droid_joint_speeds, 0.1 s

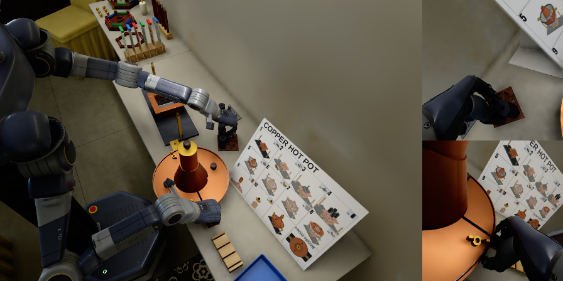R joints 104 45 -104 105 39 -53 8, 426 -354 828, 2 0 -100, 100 0 2, 37, tips 15 11 124, 15 83 126, 7 43 74, -10 40 66, -22 39 60. L joints -3 60 -67 46 31 -53 39, 646 -56 839, 0 0 -100, -97 26 0, 0, tips 15 -40 123, 24 -54 125, 6 -50 123, -10 -43 56, -22 -42 51. Torso joints 600. Base. Camera 287 -706 1741, 25 57 -79, 91 -41 -1

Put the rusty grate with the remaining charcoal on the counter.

[-0.01, 0.00, 0.00, 0.00, 0.00, 0.00, 0.00, 0.62, 0.000, 0.000, 0.000, 0.000, 0.000, 0.000, 0.000, 0.000, 0.000, 0.000, 0.000, 0.000, 0.000, 0.000, 0.000, 0.00, 0.00, 0.00, -0.01, 0.00, 0.00, 0.00, 1.00, -0.005, 0.031, 0.005, 0.006, -0.031, 0.005, 0.000, -0.019, 0.001, 0.000, 0.000, 0.000, 0.000, 0.000, 0.000, 0.000, 0.000, 0.000, 0.00]
